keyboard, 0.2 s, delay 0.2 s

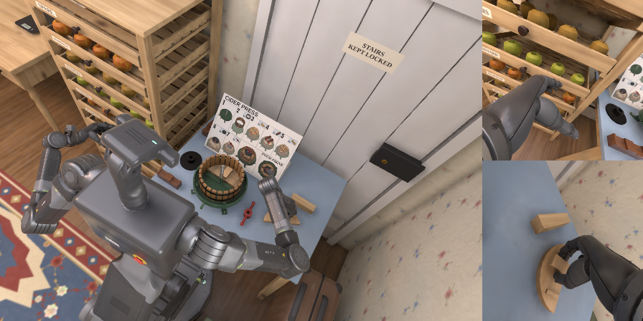R 342 1189 506, -1 98 -22, 100 0 -5, 31, tips 15 24 124, 24 69 125, 6 70 125, -10 40 66, -21 39 59. L -441 1080 779, 82 57 3, 3 0 -100, 96, tips 15 12 123, 21 -106 124, 4 -106 125, -13 -107 122, -28 -104 102. Base. Camera 1225, 11 83 54, 99 -13 0

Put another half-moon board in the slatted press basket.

R> x5 thumb 0 -1 -1 index 0 -5 -1 middle 0 1 -1
